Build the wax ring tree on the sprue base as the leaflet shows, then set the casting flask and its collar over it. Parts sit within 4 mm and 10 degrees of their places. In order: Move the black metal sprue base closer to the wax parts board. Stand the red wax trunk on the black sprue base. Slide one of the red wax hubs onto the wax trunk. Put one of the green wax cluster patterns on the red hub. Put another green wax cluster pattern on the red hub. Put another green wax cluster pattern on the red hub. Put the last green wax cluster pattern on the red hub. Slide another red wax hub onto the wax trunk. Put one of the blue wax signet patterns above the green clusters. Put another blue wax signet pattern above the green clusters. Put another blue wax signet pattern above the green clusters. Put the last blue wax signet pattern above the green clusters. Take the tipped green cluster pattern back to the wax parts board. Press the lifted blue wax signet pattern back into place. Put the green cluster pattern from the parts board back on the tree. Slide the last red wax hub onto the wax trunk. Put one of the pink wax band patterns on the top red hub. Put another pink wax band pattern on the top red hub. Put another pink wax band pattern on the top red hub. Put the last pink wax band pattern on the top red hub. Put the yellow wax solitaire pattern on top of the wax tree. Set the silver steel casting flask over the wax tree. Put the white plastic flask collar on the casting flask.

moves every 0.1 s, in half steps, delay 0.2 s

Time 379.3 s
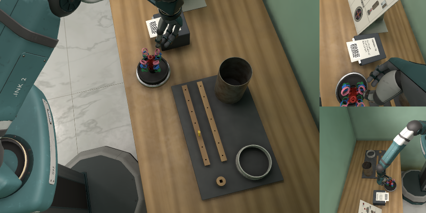C568 R491703382456581460560559554019t515529624i524564625m506564626e457586333

R498506498500504500500
R498502498500502500500
hold
hold
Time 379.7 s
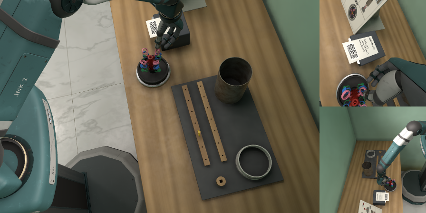C568 R491704382454581463562559551019t515529624i524564625m506564626e457586333

R494508496
R487516489500498500500
R485518489
R487514489
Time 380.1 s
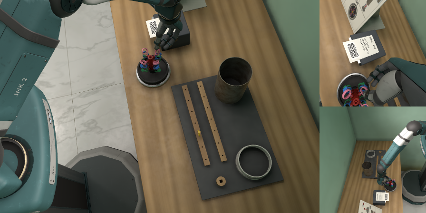C568 R490706381455581463562559552019t515529624i524564625m506564626e457586333

R492508493
hold
R498500500
hold
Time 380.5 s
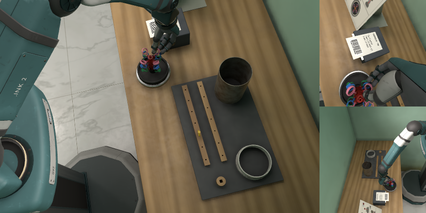C568 R488708380455581463562559552019t515529624i524564625m506564626e457586333

R500500500t500505500i500496500m500495499
hold
Rt500505500m500495500
Rt500504500i500496500m500496500
Rt500504500i500496500m500496500
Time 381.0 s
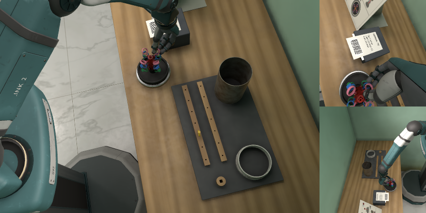C568 R488708380455581463562559552012t515533624i524561625m506559625e457586333

Rt500504500i500496500m500495500
Rt500504500i500496500m500496500
Rt500504500i500496500m500496500
Ri500495500m500496500
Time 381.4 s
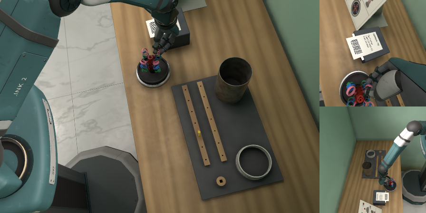C568 R488708380455581463562559552002t515538624i524556625m506554625e457586333

Rt500502499i499499499m500499499
Rt500505498i499499499m500499499
hold
Rt500507498i499497499m500498499
